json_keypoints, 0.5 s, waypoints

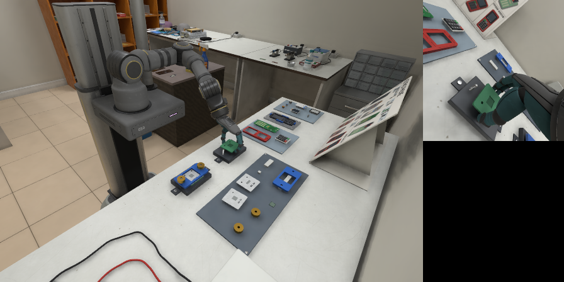R 472 138 836, 1 -4 -100, 100 0 1, 51, tips 13 7 104, 18 71 106, 4 72 105. Base. Camera 830 -397 1315, -52 62 -59, 74 67 4
{"arm": {"points": [470.5, 142.8, 955.9, 435.9, 137.8, 835.6, 507.4, 138.1, 836.3], "thumb": [13.1, 7.2, 104.4], "index": [17.9, 70.7, 105.6], "middle": [3.5, 71.8, 105.0]}, "base": [0.0, 0.0, 0.000]}

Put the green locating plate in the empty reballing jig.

{"arm": {"points": [468.1, 152.2, 949.5, 443.4, 138.5, 829.4, 500.4, 138.7, 831.2], "thumb": [12.8, 16.1, 104.8], "index": [17.7, 65.3, 105.4], "middle": [3.6, 68.0, 104.5]}}
